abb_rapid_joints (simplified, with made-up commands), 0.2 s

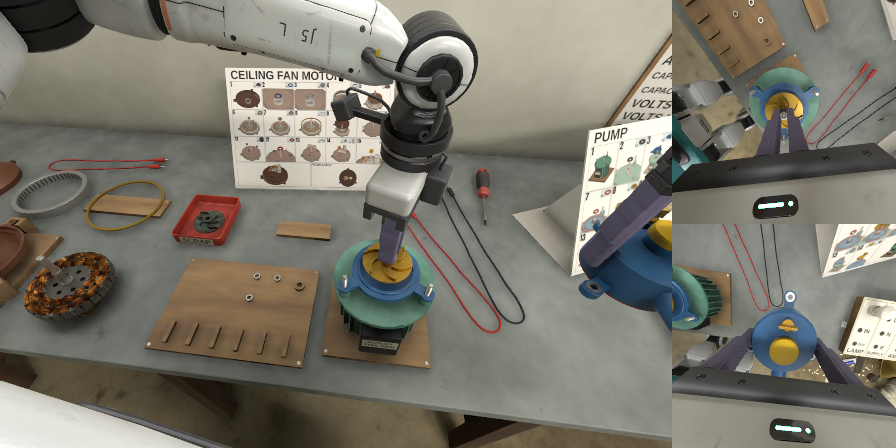R joints 100 56 -84 102 -81 103 -141, 451 -286 261, 0 0 -100, 15 -99 0, 108. L joints 113 13 -109 95 -68 75 152, 428 14 205, 0 0 -100, 98 -22 0, 12. Torso joints 372. Base. Head 15 48. Camera 147 20 560, 65 18 -74, 26 -97 0
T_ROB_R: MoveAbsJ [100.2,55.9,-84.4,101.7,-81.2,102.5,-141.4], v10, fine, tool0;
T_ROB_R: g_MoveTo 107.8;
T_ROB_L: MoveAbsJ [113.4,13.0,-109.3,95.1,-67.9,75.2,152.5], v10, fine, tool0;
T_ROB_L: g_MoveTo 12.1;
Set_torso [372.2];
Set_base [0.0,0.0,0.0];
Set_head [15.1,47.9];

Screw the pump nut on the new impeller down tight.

T_ROB_R: MoveAbsJ [100.6,55.7,-84.1,101.7,-80.9,103.1,-141.2], v20, fine, tool0;
T_ROB_R: g_MoveTo 97.6;
T_ROB_L: MoveAbsJ [110.8,14.0,-106.2,95.4,-70.6,77.7,125.6], v80, fine, tool0;
T_ROB_L: g_MoveTo 0.0;
Set_head [15.3,47.8];
